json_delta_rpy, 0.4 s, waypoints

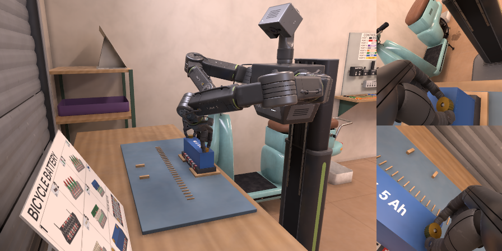R 438 -90 114, 0 0 -100, 100 2 0, 11, tips 12 23 104, 13 56 106, 6 38 52, -8 35 48, -18 34 43. L 437 91 113, 0 0 -100, 76 65 0, 11, tips 14 -24 104, 12 -56 106, 5 -37 54, -8 -34 48, -18 -34 43. Base. Camera 791 997 461, -29 -92 -26, -95 30 -1

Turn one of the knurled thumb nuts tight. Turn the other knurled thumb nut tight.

{"right": {"position": {"x": -1.2, "y": -0.4, "z": -0.2}, "rotation": {"roll": -0.2, "pitch": 0.5, "yaw": 42.2}, "grip": 0.24, "thumb": {"thumb_x": 0.9, "thumb_y": -6.6, "thumb_z": 0.2}, "index": {"index_x": 0.0, "index_y": 6.0, "index_z": 0.0}, "middle": {"middle_x": 0.0, "middle_y": -2.0, "middle_z": 6.0}, "ring": {"ring_x": 0.0, "ring_y": -1.0, "ring_z": 3.4}, "little": {"little_x": -0.1, "little_y": -1.0, "little_z": 4.2}}, "left": {"position": {"x": -0.1, "y": 0.8, "z": -0.6}, "rotation": {"roll": 0.4, "pitch": -0.4, "yaw": 45.6}, "grip": 0.24, "thumb": {"thumb_x": -1.0, "thumb_y": 5.6, "thumb_z": 0.0}, "index": {"index_x": 0.3, "index_y": -7.0, "index_z": -1.2}, "middle": {"middle_x": 0.0, "middle_y": 0.3, "middle_z": 5.5}, "ring": {"ring_x": 0.0, "ring_y": 1.0, "ring_z": 3.0}, "little": {"little_x": 0.0, "little_y": 1.0, "little_z": 3.0}}, "base": {"forward": 0.1, "left": 0.1, "turn_left": 0.0}}
